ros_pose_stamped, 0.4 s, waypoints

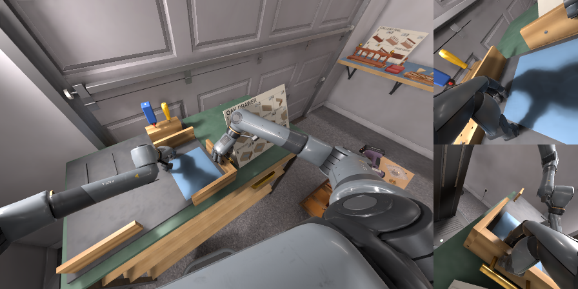R 490 -188 66, 0 1 -100, -28 96 1, 11, tips 17 33 123, 25 60 125, 6 61 124, -14 61 121. L 591 62 29, 4 7 -100, -87 49 0, 60, tips 17 -8 124, 27 -85 125, 6 -85 125, -16 -85 121. Base. Camera 124 -26 633, 62 -22 -75, -33 -94 0
right_pose: {position: {x: 0.4902, y: -0.1882, z: 0.0665}, orientation: {x: 0.139, y: -0.990, z: -0.003, w: 0.001}}
right_gripper: {position: 0.0112}
right_thumb: {thumb_x: 0.0168, thumb_y: 0.0330, thumb_z: 0.1230}
right_index: {index_x: 0.0247, index_y: 0.0605, index_z: 0.1250}
right_middle: {middle_x: 0.0056, middle_y: 0.0610, middle_z: 0.1244}
right_ring: {ring_x: -0.0138, ring_y: 0.0609, ring_z: 0.1210}
left_pose: {position: {x: 0.5908, y: 0.0618, z: 0.0287}, orientation: {x: -0.503, y: 0.863, z: 0.019, w: 0.036}}
left_gripper: {position: 0.0600}
left_thumb: {thumb_x: 0.0168, thumb_y: -0.0083, thumb_z: 0.1239}
left_index: {index_x: 0.0270, index_y: -0.0848, index_z: 0.1246}
left_middle: {middle_x: 0.0056, middle_y: -0.0847, middle_z: 0.1246}
left_ring: {ring_x: -0.0160, ring_y: -0.0849, ring_z: 0.1214}
base: {forward: 0.0000, left: 0.0000, turn_left: 0.000}

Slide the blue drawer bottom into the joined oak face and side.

right_pose: {position: {x: 0.4905, y: -0.1884, z: 0.0665}, orientation: {x: 0.138, y: -0.990, z: -0.002, w: 0.000}}
right_gripper: {position: 0.0000}
right_thumb: {thumb_x: 0.0240, thumb_y: 0.0759, thumb_z: 0.0978}
right_index: {index_x: 0.0228, index_y: 0.0320, index_z: 0.1112}
right_middle: {middle_x: 0.0056, middle_y: 0.0466, middle_z: 0.1177}
right_ring: {ring_x: -0.0129, ring_y: 0.0537, ring_z: 0.1182}
left_pose: {position: {x: 0.5843, y: 0.0421, z: 0.0275}, orientation: {x: -0.499, y: 0.866, z: 0.018, w: 0.036}}
left_gripper: {position: 0.0594}
left_thumb: {thumb_x: 0.0167, thumb_y: -0.0092, thumb_z: 0.1239}
left_index: {index_x: 0.0269, index_y: -0.0847, index_z: 0.1247}
left_middle: {middle_x: 0.0056, middle_y: -0.0849, middle_z: 0.1246}
left_ring: {ring_x: -0.0163, ring_y: -0.0847, ring_z: 0.1214}
